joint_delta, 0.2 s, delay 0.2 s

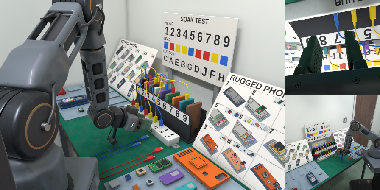R joints 13 49 125 -134 62 -4, 475 -214 878, 50 -76 -41, 83 55 1, 38. Torso joints 548. Base. Camera -269 -231 1307, 92 3 -39, 3 -100 0

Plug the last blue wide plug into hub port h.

R499525487493487508488 B500500500
